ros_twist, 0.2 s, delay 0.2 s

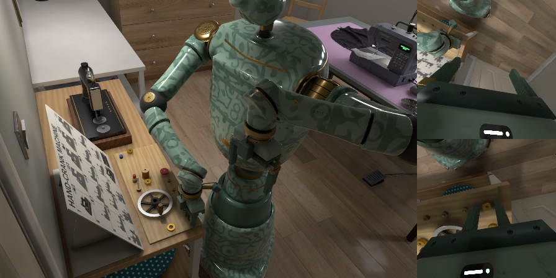R 362 70 26, 0 1 -100, 22 98 1, 33. L 338 258 381, 0 0 -100, 0 100 0, 110. Base. Camera 802 599 940, -53 -57 -63, -77 64 7

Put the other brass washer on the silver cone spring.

right_twist: {linear: {x: 0.000, y: 0.000, z: 0.000}, angular: {x: 0.00, y: 0.00, z: 0.00}}
right_gripper: {position: 0.010}
left_twist: {linear: {x: 0.000, y: 0.000, z: 0.000}, angular: {x: 0.00, y: 0.00, z: 0.00}}
left_gripper: {position: 0.110}
cmd_vel: {linear: {x: 0.000, y: 0.000}, angular: {z: 0.00}}
